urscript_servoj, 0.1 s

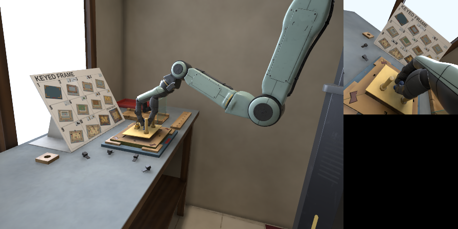R joints -28 4 108 14 -74 -16, 506 328 70, 1 5 -100, 69 72 4, 2, tips 20 45 149, 31 66 150, 8 67 149, -14 52 68. Torso joints 703. Base. Camera -338 679 374, 84 -47 -28, -47 -88 7
servoj([-0.4900, 0.0772, 1.8777, 0.2478, -1.2923, -0.2835])
rq_move(250)
set_thumb([0.020, 0.045, 0.149])
set_index([0.031, 0.066, 0.150])
set_middle([0.008, 0.067, 0.149])
set_ring([-0.014, 0.052, 0.068])
set_torso([0.703])
set_base([0.000, 0.000, 0.0000])

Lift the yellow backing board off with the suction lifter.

servoj([-0.5928, 0.0678, 1.8899, 0.1864, -1.2684, -0.1868])
rq_move(255)
set_thumb([0.021, 0.057, 0.145])
set_index([0.029, 0.058, 0.148])
set_middle([0.007, 0.062, 0.148])
set_base([0.000, 0.000, 0.0003])
